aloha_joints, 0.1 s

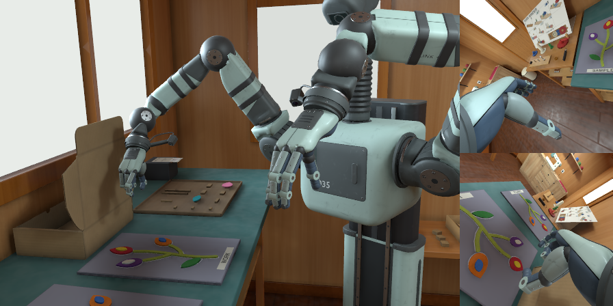R joints 154 15 -53 106 -58 -27 -51, 428 -399 152, 0 0 -100, 83 57 0, 33, tips 13 8 92, 13 70 92, 5 36 62, -8 34 55. L joints 153 30 59 100 69 -19 -23, 504 165 291, 0 0 -100, -100 0 0, 81, tips 13 10 103, 18 -89 104, 3 -89 105, -11 -90 102. Torso joints 680. Base. Camera 971 526 475, -67 -71 -21, -72 69 -3
[2.672, 0.530, 1.035, 1.752, 1.212, -0.329, -0.394, 1.00, 0.013, 0.010, 0.103, 0.018, -0.089, 0.104, 0.003, -0.089, 0.105, -0.011, -0.090, 0.102, 2.693, 0.260, -0.930, 1.858, -1.019, -0.476, -0.883, 0.41, 0.013, 0.008, 0.092, 0.013, 0.070, 0.092, 0.005, 0.036, 0.062, -0.008, 0.034, 0.055, 0.680, 0.000, 0.000, 0.000]

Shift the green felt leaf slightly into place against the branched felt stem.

done
